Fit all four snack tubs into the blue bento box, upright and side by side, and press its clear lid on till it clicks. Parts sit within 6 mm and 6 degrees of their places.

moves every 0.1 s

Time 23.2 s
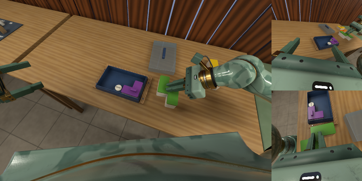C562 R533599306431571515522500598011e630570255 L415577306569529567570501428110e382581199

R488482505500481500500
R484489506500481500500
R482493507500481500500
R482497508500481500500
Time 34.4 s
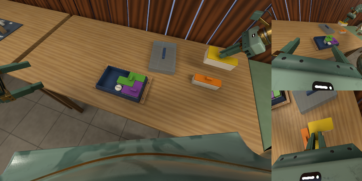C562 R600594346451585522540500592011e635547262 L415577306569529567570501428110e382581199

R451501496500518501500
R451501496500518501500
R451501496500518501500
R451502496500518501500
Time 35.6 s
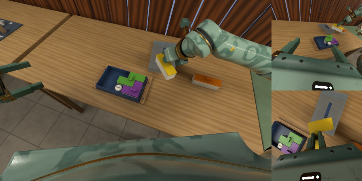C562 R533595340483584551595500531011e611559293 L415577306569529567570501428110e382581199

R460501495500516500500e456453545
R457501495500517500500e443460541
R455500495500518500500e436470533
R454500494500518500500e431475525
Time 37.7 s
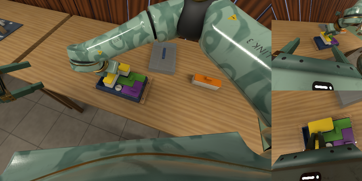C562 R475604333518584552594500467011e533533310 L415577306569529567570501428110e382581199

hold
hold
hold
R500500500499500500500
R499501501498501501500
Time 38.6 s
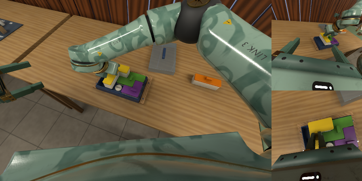C562 R474607334518585550594500466011e532535309 L415577306569529567570501428110e383581200

R500515500
R500518500
R500517499
R500514499
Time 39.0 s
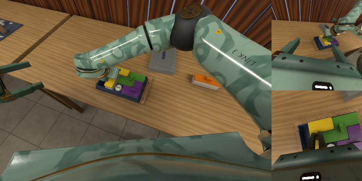C562 R474615334518585550594500465011e531540309 L415577306569529567570501428110e383581199

R500510499
R501505499
hold
hold
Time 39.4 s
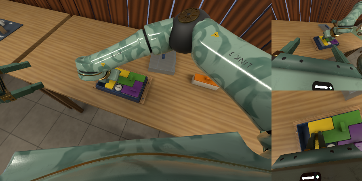C562 R474616334518584550594501466011e531542309 L415577306569529567570501428110e382581200

R500502500499500500529
hold
hold
R501500500
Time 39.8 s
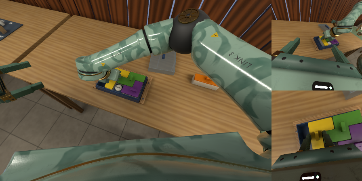C562 R474617334518585550594500466040e531542309 L415577306569529567570501428110e383581199

hold
R500495499
R500489498
R500481496
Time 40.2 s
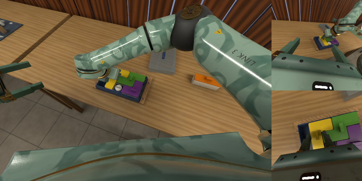C562 R474614333518585550594500466040e532540309 L415577306569529567570501428110e383581199

R501473493
R504468485
R507467477
R509472474
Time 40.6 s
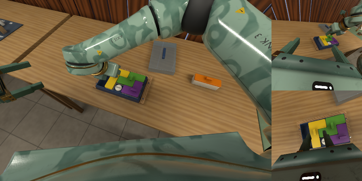C562 R476599326517585550594501466040e534530310 L415577306569529567570501428110e382581200

R509479475
R507488483
R503495492
R501499497
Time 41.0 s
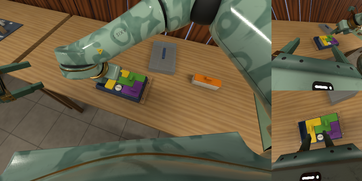C562 R478594319518585550594501466040e535525310 L415577306569529567570501428110e382581200

hold
hold
hold
B500503497
B499508493
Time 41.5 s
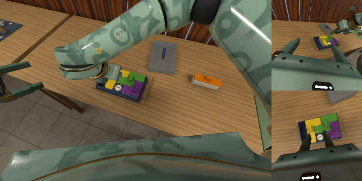C562 R478594319518585550594500466040e535525310 L415577306568529567570501428110e383581199

B499514488
B499520482
B499525477
B499529473
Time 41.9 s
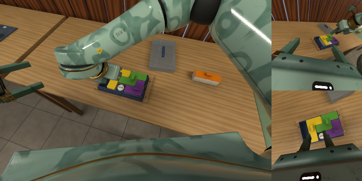C562 R478594319518585550594500466040e536525310 L415577306569529567570501428110e384581198

B499533470
B498537466
B498541463
B498544460
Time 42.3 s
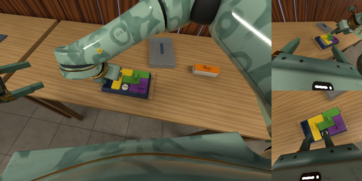C562 R478594319518585550594500466040e536525311 L415577306569529567570501428110e385581198

B499546459
B499547458
B499547457
B498547457
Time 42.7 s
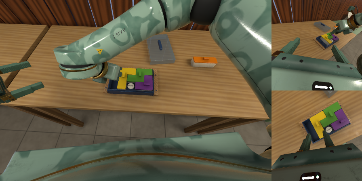C562 R479594319518585550594500466040e536525311 L415577306569529567570501428110e385581198

B498546458
B498545459
B499543461
B499539464
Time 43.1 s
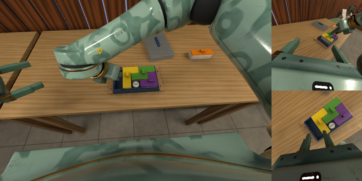C562 R479594319518585550594500466040e535525310 L415577306569529567570501428110e383581200

B499536467
B498532471
B498528475
B499523479
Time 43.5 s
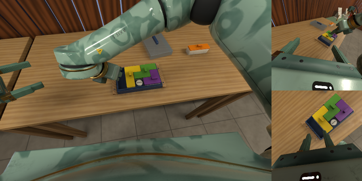C562 R479594319518585550594500466040e536525310 L415577306569529567570501428110e384581199

B499518484
B499512489
B500506494
hold
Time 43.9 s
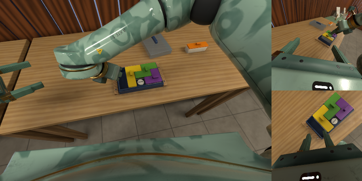C562 R479594319518585550594500466040e535525310 L415577306569529567570501428110e383581200

hold
hold
hold
hold
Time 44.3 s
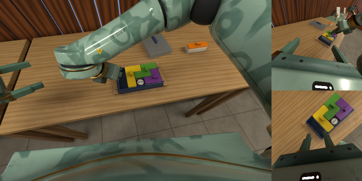C562 R479594319518585550594500466040e535525310 L415577306569529567570501428110e383581200

R499500501499499501500
R496499503496497503500
R492497506492493505500e517512507
R489493512489489508500e524518509
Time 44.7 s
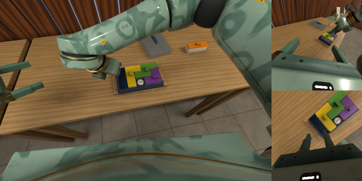C562 R476593321512589545596502471040e539527311 L415577306569529567570501428110e383581200

R490490521489487512500e533524510
R495486532490485516500e542530509
R506483546493484518500e549534506
R521482560498485519500e555537501
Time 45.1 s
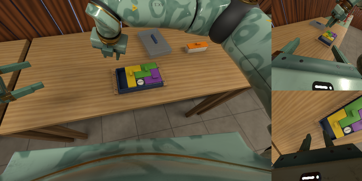C562 R476586339479593529597524494040e556539315 L415577306569529567570501428110e383581200

R541484571505487518500e560540494
R564486579511490516500e563539486
R589490581517494511500e564537478
R610495575522497505500e563532471
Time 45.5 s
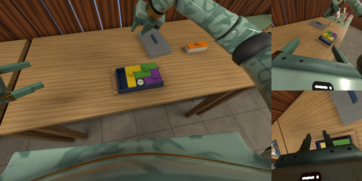C562 R508581373457580541590542513040e583556310 L415577306569529567570501428110e382581199

R624497564524500498500e559525466
R631497549524502492500e553518464
R630495534522503487500e547512464
R618492519519504484500e539505467
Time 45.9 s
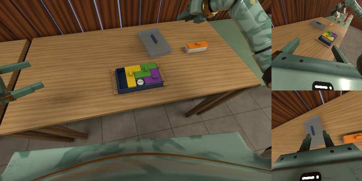C562 R564579393468567567595523523040e607564294 L415577306569529567570501428110e382581199

R602490509516504484500e531501471
R579489503512504486500e523499477
R554492500508503489500e515498485
R528496499504502494500e507499492
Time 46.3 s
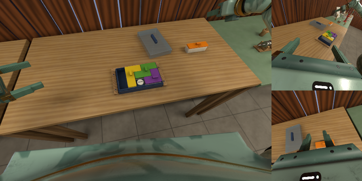C562 R595574394483560578598501521040e618564284 L415577306569529567570501428110e382581199

R509498499501501498500
hold
hold
hold
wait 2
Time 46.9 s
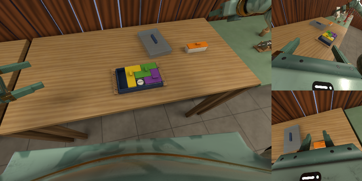C562 R596574394484560578598500520040e618564283 L415577306569529567570501428110e382581200

R499501499
hold
hold
R500509499500500500503
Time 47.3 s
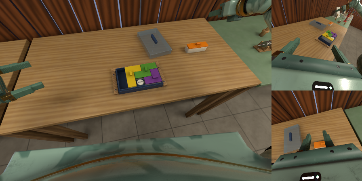C562 R596575394484560578598500520040e618564283 L415577306569529567570501428110e382581200

R501520499500500500506
R503534499
R504545498500500500503
R505548497
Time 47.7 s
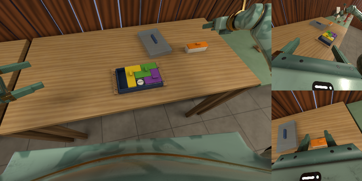C562 R597591393484560578598500520049e618569280 L415577306569529567570501428110e382581200

R504545497500501500503
R503536497
R502525498500500500504
R501514499
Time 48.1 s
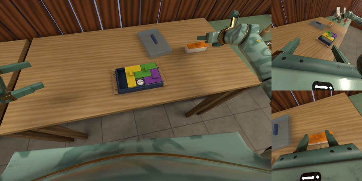C562 R599605392484560578598500520056e616576278 L415577306569529567570501428110e382581200

R500506499
hold
hold
R501500500
hold
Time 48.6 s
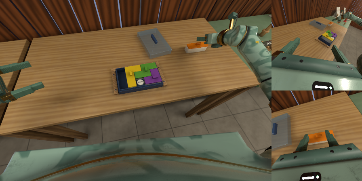C562 R599606392484560578598500520056e615576277 L415577306569529567570501428110e382581200

R500501501
R500506504
R499512507500501500497
R499518509
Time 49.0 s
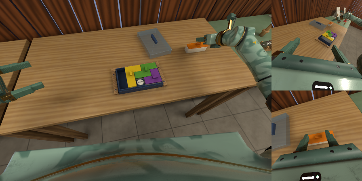C562 R599609394484561578598500519055e614577279 L415577306569529567570501428110e382581200

R499521510501501499495
R500518507
R500514503500500500497
R500508501
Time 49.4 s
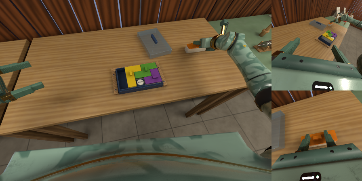C562 R598617397485560578598500519047e609580282 L415577306569529567570501428110e382581199

R500504501
hold
R500501499
hold
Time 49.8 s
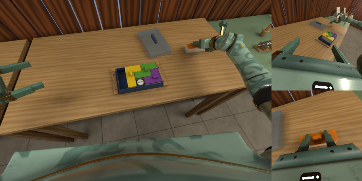C562 R598618397485560578598500519047e609580282 L415577306569529567570501428110e382581200

hold
R500501500500500500476
hold
hold
